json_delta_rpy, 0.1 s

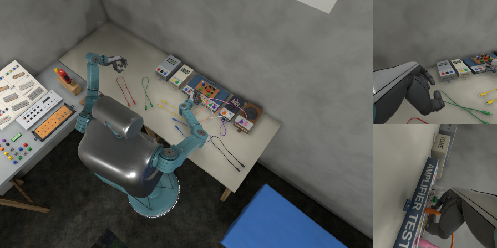R 666 -148 57, 64 -58 -49, 73 67 16, 9, tips 18 30 106, 18 64 108, 6 44 74. L 523 356 265, -1 -50 -87, -100 2 0, 9, tips 17 -30 106, 18 -64 108, 6 -43 74. Base. Camera -206 -509 1527, 38 22 -90, 44 -90 -3

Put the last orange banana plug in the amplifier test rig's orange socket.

{"right": {"grip": 0.01}}
